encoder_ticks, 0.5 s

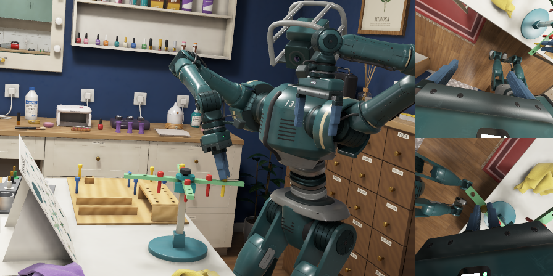R joints 115 5 -111 92 -49 59 125, 375 99 233, -18 29 -94, 81 59 3, 15. L joints 13 128 13 114 -45 96 -153, 297 349 418, 0 0 -100, 0 -100 0, 110. Torso joints 410. Base. Camera 1264 1336 603, -54 -82 -17, -84 54 10
3356,2110,789,3096,1493,2719,3472,15,2194,3508,2193,3347,1541,3140,303,110,410,0,0,2048

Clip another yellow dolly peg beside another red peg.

3356,2111,788,3097,1492,2717,3472,28,2194,3508,2193,3347,1541,3140,303,110,410,0,0,2048
